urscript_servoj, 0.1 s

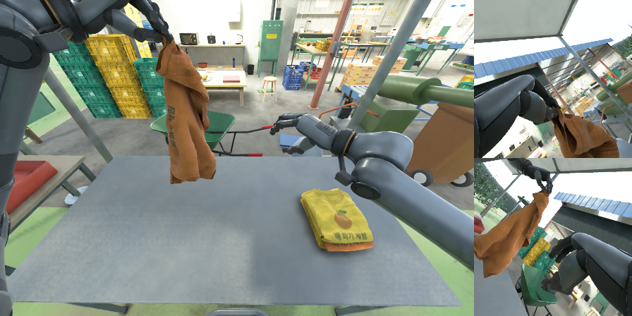R joints 2 69 0 144 61 -27 17, 508 -129 405, 50 50 -71, 50 50 71, 45, tips 16 16 124, 26 77 124, 6 78 124, -15 78 121. L joints 42 63 5 123 82 -47 14, 559 155 641, 58 -58 -57, -40 41 -82, 0, tips 14 -43 123, 24 -49 124, 6 -51 126, -13 -48 121. Torso joints 709. Base. Head 0 42. Camera 134 0 671, 74 0 -67, 0 -100 0
servoj([0.0402, 1.2069, -0.0022, 2.5103, 1.0584, -0.4749, 0.3027]) # right
rq_move(134) # right
set_thumb([0.016, 0.016, 0.124]) # right
set_index([0.026, 0.077, 0.124]) # right
set_middle([0.006, 0.078, 0.124]) # right
set_ring([-0.015, 0.078, 0.121]) # right
servoj([0.7260, 1.1049, 0.0905, 2.1518, 1.4241, -0.8278, 0.2425]) # left
rq_move(255) # left
set_thumb([0.014, -0.043, 0.123]) # left
set_index([0.024, -0.049, 0.124]) # left
set_middle([0.006, -0.051, 0.126]) # left
set_ring([-0.013, -0.048, 0.121]) # left
set_torso([0.709])
set_base([0.000, 0.000, 0.0000])
set_head([-0.0014, 0.7327])

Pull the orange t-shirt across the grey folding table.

servoj([0.0391, 1.2080, 0.0001, 2.5107, 1.0614, -0.4741, 0.3020]) # right
rq_move(135) # right
set_index([0.026, 0.078, 0.124]) # right
servoj([0.7577, 0.9560, 0.1298, 2.1551, 1.3329, -0.9628, 0.2285]) # left
set_thumb([0.023, -0.080, 0.100]) # left
set_index([0.022, -0.025, 0.111]) # left
set_middle([0.006, -0.035, 0.117]) # left
set_ring([-0.012, -0.048, 0.121]) # left
set_base([0.000, 0.000, -0.0001])
